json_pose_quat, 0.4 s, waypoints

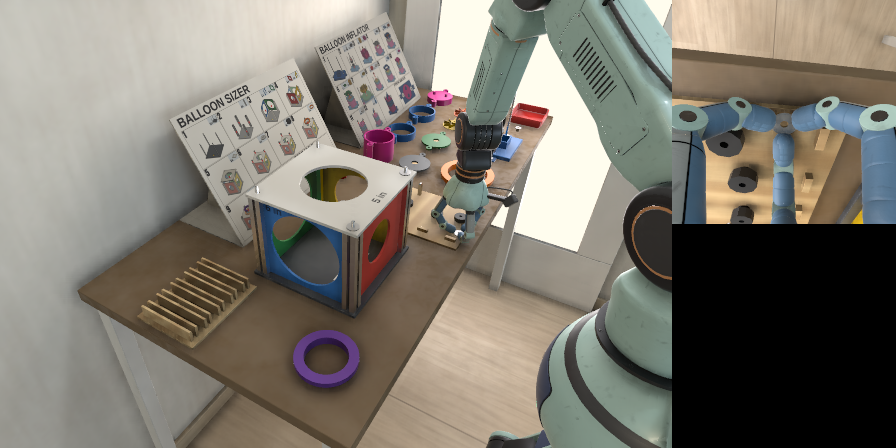R 312 -322 5, 0 0 -100, 42 91 0, 16, tips 0 -16 132, 14 8 133, -14 8 132. Base. Camera 101 562 690, 41 -68 -60, -86 -51 0
{"arm": {"position": [0.312, -0.322, 0.005], "rotation": [0.001, -0.214, -0.977, -0.001], "gripper": 0.016, "thumb": [0.000, -0.016, 0.132], "index": [0.014, 0.008, 0.133], "middle": [-0.014, 0.008, 0.132]}, "base": [0.000, 0.000, 0.000]}

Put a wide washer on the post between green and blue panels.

{"arm": {"position": [0.320, -0.315, 0.042], "gripper": 0.000, "thumb": [0.000, -0.013, 0.130], "index": [0.009, 0.005, 0.130], "middle": [-0.009, 0.005, 0.129]}}
